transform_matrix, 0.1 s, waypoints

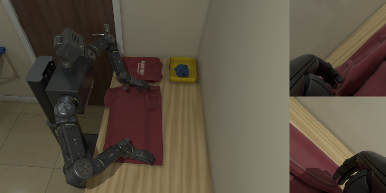R 490 -265 27, 31 0 -95, 95 -1 31, 31, tips 13 18 104, 18 61 105, 4 61 105, -10 62 102, -23 63 92. L 432 262 35, 38 0 -92, -92 0 -38, 31, tips 13 -17 104, 18 -61 105, 3 -61 105, -11 -62 102, -23 -63 92. Base. Camera 511 -841 1265, -4 65 -76, 100 7 1
right matrix: 0.008 0.951 0.309 0.490 1.000 -0.008 -0.001 -0.265 0.001 0.309 -0.951 0.027; gripper: 0.031; thumb: 0.013 0.018 0.104; index: 0.018 0.061 0.105; middle: 0.004 0.061 0.105; ring: -0.010 0.062 0.102; little: -0.023 0.063 0.092
left matrix: -0.001 -0.924 0.381 0.432 -1.000 0.001 -0.001 0.262 0.001 -0.381 -0.924 0.035; gripper: 0.031; thumb: 0.013 -0.017 0.104; index: 0.018 -0.061 0.105; middle: 0.003 -0.061 0.105; ring: -0.011 -0.062 0.102; little: -0.023 -0.063 0.092
base: 0.000 0.000 0.000

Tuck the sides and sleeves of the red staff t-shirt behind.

right matrix: 0.008 0.977 0.215 0.471 1.000 -0.008 0.000 -0.271 0.002 0.215 -0.977 0.043; gripper: 0.032; thumb: 0.013 0.017 0.104; index: 0.017 0.061 0.105
left matrix: -0.010 -0.949 0.315 0.424 -1.000 0.010 -0.001 0.271 -0.002 -0.315 -0.949 0.055; little: -0.024 -0.062 0.092
base: 0.000 0.000 0.001
